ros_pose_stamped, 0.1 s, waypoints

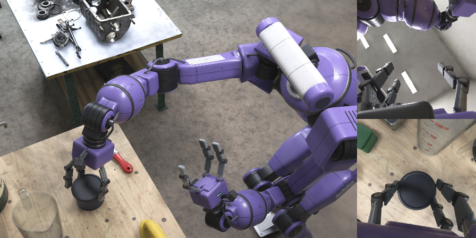R 836 -64 63, 31 15 -94, 46 -89 0, 91. L 530 29 133, 12 -42 90, 93 36 4, 111. Camera 992 798 1335, -30 -58 -76, -88 47 0
right_pose: {position: {x: 0.8363, y: -0.0639, z: 0.0633}, orientation: {x: -0.957, y: -0.231, z: -0.169, w: 0.040}}
right_gripper: {position: 0.0908}
left_pose: {position: {x: 0.5302, y: 0.0294, z: 0.1330}, orientation: {x: 0.144, y: 0.172, z: -0.548, w: 0.806}}
left_gripper: {position: 0.1110}

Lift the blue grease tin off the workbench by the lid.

right_pose: {position: {x: 0.8343, y: -0.0638, z: 0.0728}, orientation: {x: -0.957, y: -0.232, z: -0.170, w: 0.046}}
right_gripper: {position: 0.0811}
left_pose: {position: {x: 0.5299, y: 0.0299, z: 0.1330}, orientation: {x: 0.146, y: 0.173, z: -0.550, w: 0.804}}
